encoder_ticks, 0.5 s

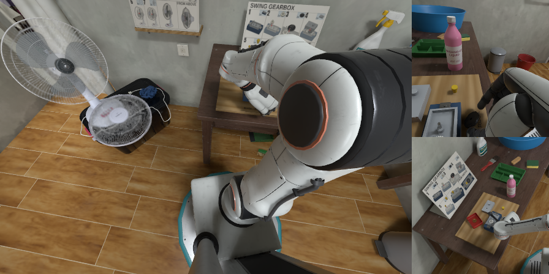R joints 3 -4 128 -71 84 138, 454 -206 781, 36 -31 -88, -68 -73 -2, 25, tips 21 34 177, 21 99 178, 9 62 105, -14 57 94, -30 55 85. Torso joints 257. Camera 7 146 1307, 50 -8 -86, -15 -99 0
2078,2007,3501,1237,3004,3619,25,21,34,177,21,99,178,9,62,105,-14,57,94,-30,55,85,257

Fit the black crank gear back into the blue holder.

2084,2025,3500,1238,2983,3637,26,21,33,177,22,98,178,9,62,106,-14,57,94,-30,55,85,257
